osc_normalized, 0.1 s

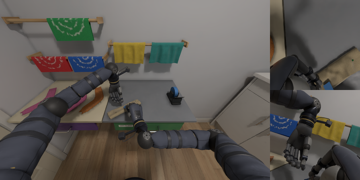R 503 49 875, 69 44 -57, 66 -4 75, 0, tips 13 41 125, 19 50 125, 6 45 63, -10 43 56, -22 41 51. L 567 91 876, -56 -36 -75, -63 -40 67, 0, tips 14 -43 124, 21 -53 126, 4 -51 125, -12 -51 122, -28 -53 109. Base. Head 0 39. Camera 136 0 1317, 78 0 -63, 0 -100 0

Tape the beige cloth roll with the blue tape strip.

[0.000, 0.004, -0.004, 0.007, -0.007, 0.006, 1.00, 0.000, 0.000, 0.000, 0.000, 0.000, 0.000, 0.000, 0.000, 0.000, 0.000, 0.000, 0.000, 0.000, 0.000, 0.000, 0.001, 0.003, 0.000, 0.000, 0.000, 0.000, 0.99, 0.000, 0.000, 0.000, 0.000, 0.000, 0.000, 0.000, 0.000, 0.000, 0.000, 0.000, 0.000, 0.000, 0.000, 0.000, 0.000, 0.000, 0.000, 0.000, 0.000]
